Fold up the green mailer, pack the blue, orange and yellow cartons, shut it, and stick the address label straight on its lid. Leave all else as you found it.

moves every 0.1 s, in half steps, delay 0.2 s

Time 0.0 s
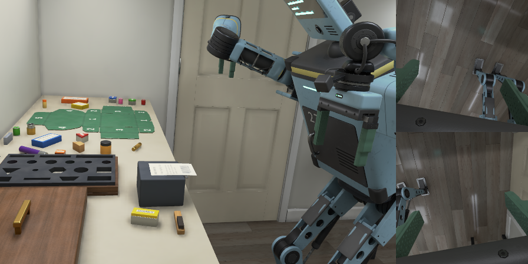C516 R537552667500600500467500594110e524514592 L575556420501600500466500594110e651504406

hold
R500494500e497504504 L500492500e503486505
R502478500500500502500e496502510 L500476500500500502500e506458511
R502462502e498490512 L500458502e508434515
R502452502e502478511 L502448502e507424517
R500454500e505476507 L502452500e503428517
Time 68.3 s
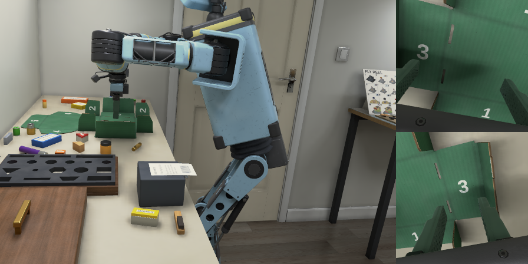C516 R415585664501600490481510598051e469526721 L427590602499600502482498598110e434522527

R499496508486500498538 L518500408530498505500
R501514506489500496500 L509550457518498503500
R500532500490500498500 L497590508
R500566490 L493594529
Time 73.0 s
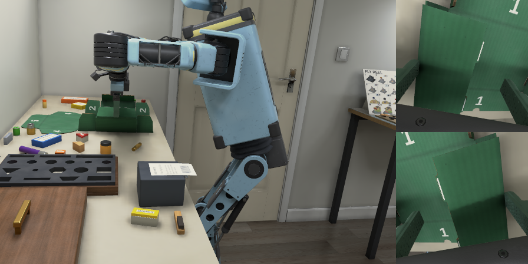C516 R417588648504598479482522596110e466531717 L427588600495597522481478596110e440523513

R501504496 L500504502
R501498508 L499498492
R499486520 L501490482
R496466526e511480518 L504468474
R496450526e509470516 L505452472
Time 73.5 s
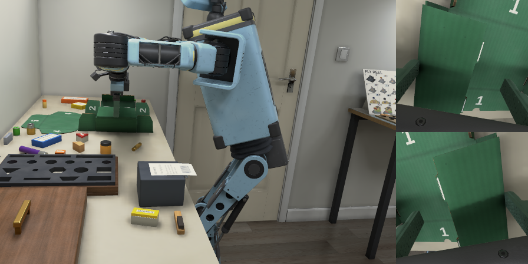C516 R418588649505597478482523596110e467531718 L427588600495597522481477596110e440523512

R497442518e506470511 L503442482
R499444504e500472502 L505444495500504500490
R508466479508500501500 L516466501498516500500
R518494452516500503500 L530490505496532501477
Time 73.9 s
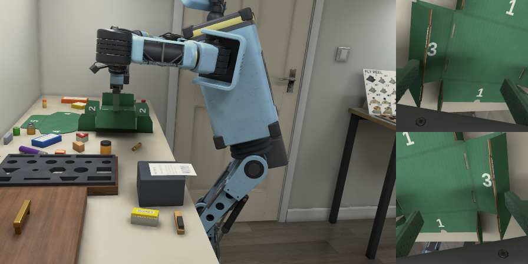C516 R417578654505597477482524595110e469526721 L428578595495597524481476595110e444519506

R526508429524500504500 L543502509493548505500
R529514422528500505500 L553504511491556507480e488490522
R525538433524500504500 L557504510491562507500e488490524
R520564453516500503500 L559504512491564505479e487490530
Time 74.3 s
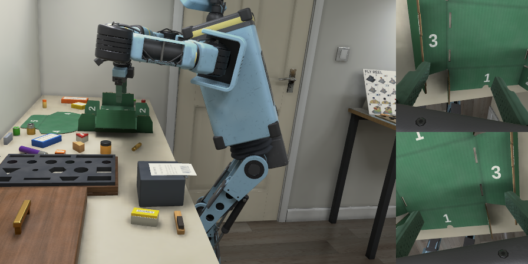C516 R420574644503599487481513597110e464521714 L434574596498598521504479598083e443517507

R510578475508500501500 L558504514489564504500
R503582492 L557504512489564506479
R502588500 L559506512491564507500
R500578500 L557502512491564507479
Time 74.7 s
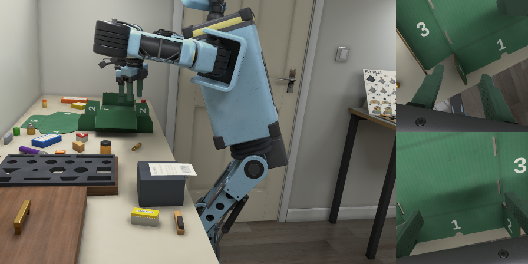C516 R424586633500600501481499598110e459523701 L447574598502599514550487585048e440514514

R500566500e501532496 L555504511491564505500
R500552502e501522496 L553506511491562505483
R500528500 L547516510491556505500
L539530507493548505500e488506549
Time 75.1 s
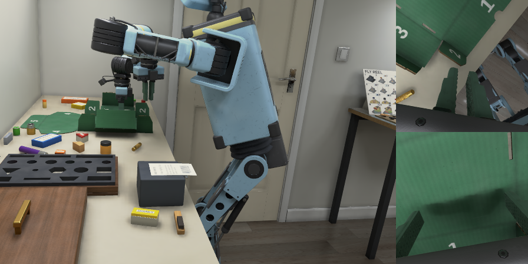C516 R425604633500600501481500598110e459533700 L459576601502600505586495551013e436514524

R500500500 L524552504495528503500e490522537
L508568501e493538519
L500576500500500500500
L498572500
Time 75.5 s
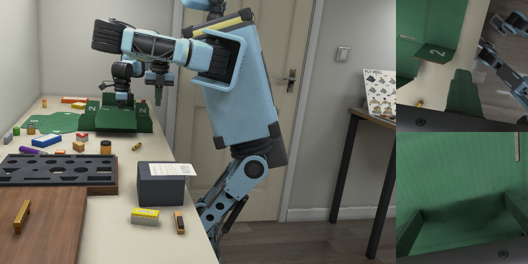C516 R425607634500600500481500598110e459535700 L468582602500600500598500519000e433516534

L496562499
L498548500
L498526500
hold
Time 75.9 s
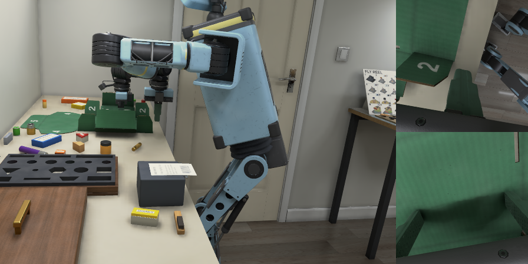C516 R425607634500600500481500598110e459534700 L467598602500600500598500519000e432526536

L500500500
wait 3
R502500500
R502498498
hold
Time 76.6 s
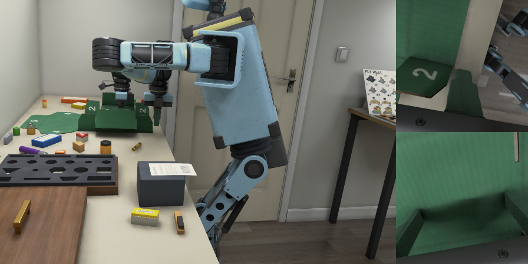C516 R425607634500600500481500598110e459534700 L467601602500600500598500519000e432528536

R500500500
hold
hold
R500504500
R500512500
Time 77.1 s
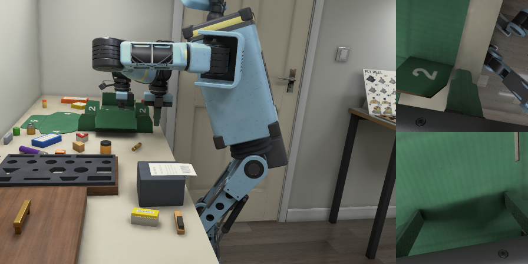C516 R425607633500600500481500598110e459534700 L467601602500600500598500519000e432528536

R500520500
R500524500
R500528500
hold
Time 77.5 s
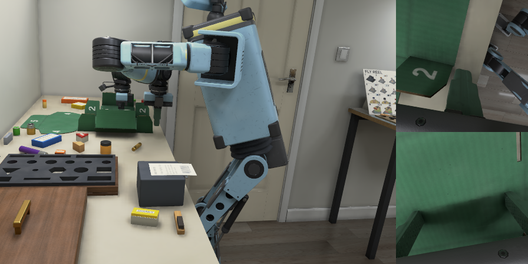C516 R425608633500600501481499598110e459535700 L467601602500600500598500519000e432528536

hold
hold
hold
R500530500 L487496494
R500534500 L478492488
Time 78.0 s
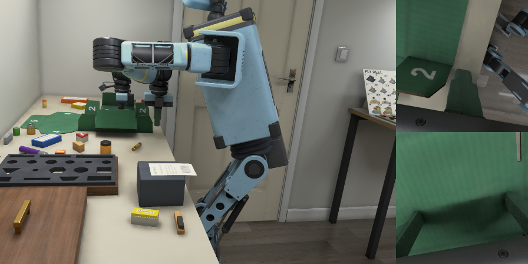C516 R425608633500600501481499598110e459535699 L468601602500600500598500519000e432528536

L475486490
L479480494
L474474496
L470474495
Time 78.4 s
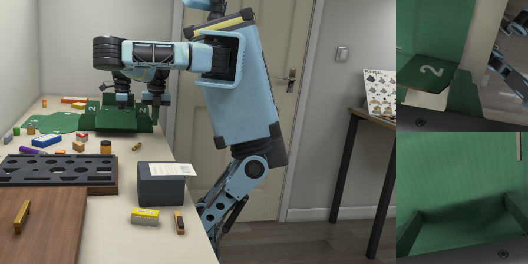C516 R425608633500600501481499598110e459535699 L465599601500600500598500519000e433527532

L463472494
L455472492e506472479
L449476491e508474479
L445480491
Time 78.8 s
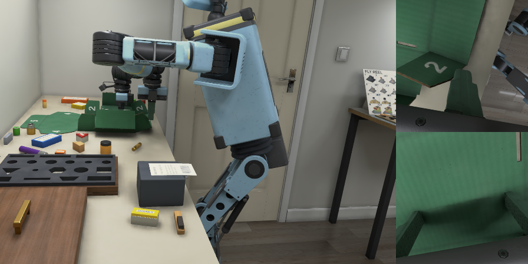C516 R425608633499600501482499598110e459536699 L461594600500600500598500519000e434523529

R502532500 L441488490
L441496490
L441504490
L445510491
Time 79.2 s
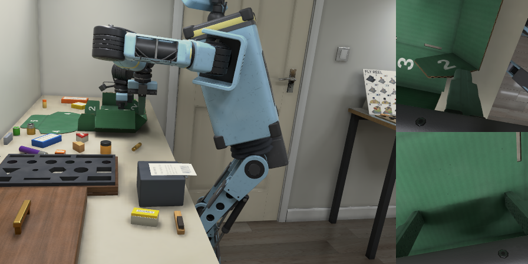C516 R425608633499600501482499598110e459536699 L451590598500600500598500519000e436519523

L453516492
L461516493
L474512496
L488508498500500500500
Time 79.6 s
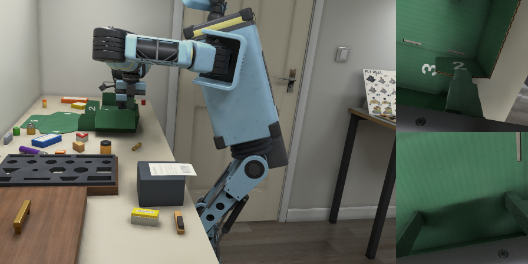C516 R425608633499600501482499598110e459536699 L440591596500600500598500519000e437520520

hold
hold
L478482496
L461462493500500500522e505474493
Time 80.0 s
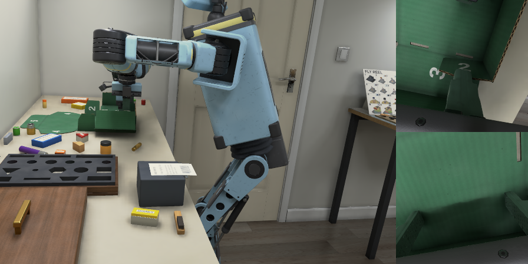C516 R425608633499600501482499598110e459536699 L437592595500600500598500519000e437521520

L449466491e506476491
L445482489500500498540
R502534500 L443494488500500498530
L439498490500500498540
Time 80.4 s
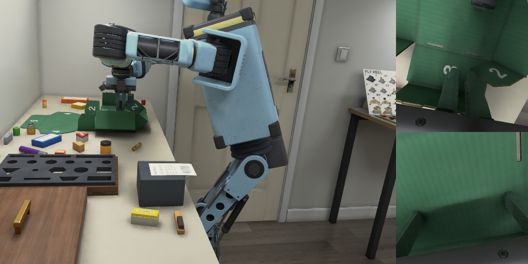C516 R425608633499600501482499598110e459535699 L431587594500600500598500519017e438518518

L437500489500500498527
L439500490500500498539
L441502490
L443506490500500498523e497498508
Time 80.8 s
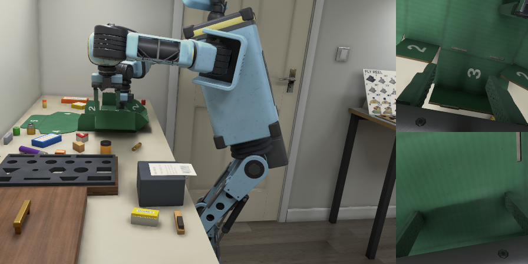C516 R425608633499600501482499598110e459535699 L418585591502600500598498519073e438518518

L453520492
L465536494
L480552497
L492556499
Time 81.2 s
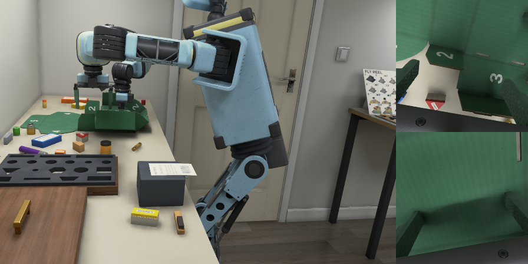C516 R425608633499600501482499598110e459536699 L407587589503600500598497519110e437519520

L498550500
L496538499
L496522501
hold
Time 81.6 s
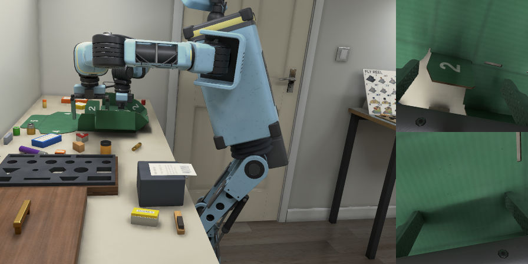C516 R425608633499600501482499598110e459536700 L405598589503600500598497519110e436525521

hold
hold
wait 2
L494504499
L492504499
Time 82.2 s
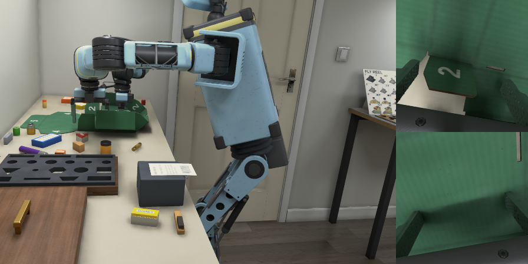C516 R425608633499600501482499598110e459536700 L405600589503600500598497519110e436527522

hold
hold
hold
L508498503500500498500
L517494507501500496500
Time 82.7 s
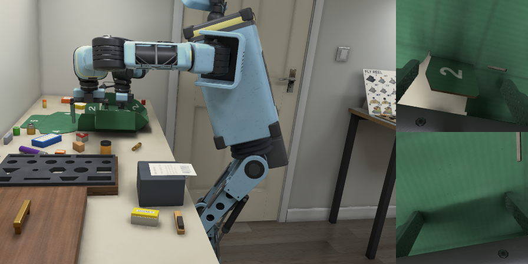C516 R425608633499600501482499598110e459536700 L404601589503600500598497519110e436527522

L515486507501500494500
L513478504501500492500
L518474503502500488500e500484498
L522470504502500486500
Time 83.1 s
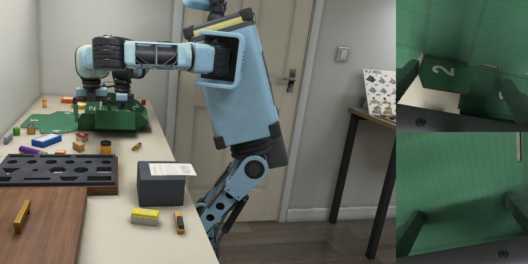C516 R425608633499600501482499598110e459536700 L407599590505600501598495519110e436526521

L525468506503500484500
L531470507503502484500
L539476509502502488500
L545484510501500494500
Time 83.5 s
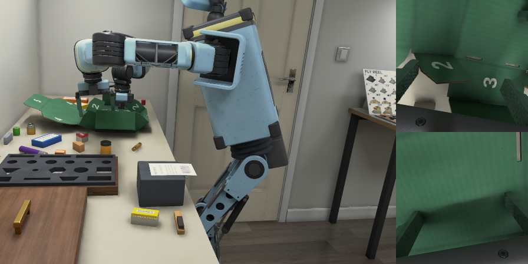C516 R425608633500600501482499598110e459536700 L411592590514599502597486519110e436523521

L547492510500500498500
L547498510500500500500
L547504510501500496500e503496494
L547508508501500492500e500500500
